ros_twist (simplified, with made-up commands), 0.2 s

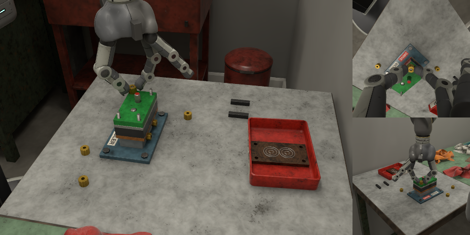R 479 64 104, 0 0 -100, 70 72 0, 12, tips 0 -19 175, 30 117 163, 0 16 177, -30 115 165. Base. Camera 780 -533 512, -26 75 -60, 95 31 -3

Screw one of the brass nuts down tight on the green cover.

twist: {linear: {x: 0.000, y: 0.000, z: 0.004}, angular: {x: 0.00, y: 0.00, z: -2.10}}
gripper: {position: 0.000}
thumb: {thumb_x: 0.000, thumb_y: 0.000, thumb_z: 0.000}
index: {index_x: 0.000, index_y: -0.022, index_z: 0.018}
middle: {middle_x: 0.000, middle_y: 0.000, middle_z: 0.000}
ring: {ring_x: 0.000, ring_y: -0.029, ring_z: 0.013}
cmd_vel: {linear: {x: 0.000, y: 0.000}, angular: {z: 0.00}}
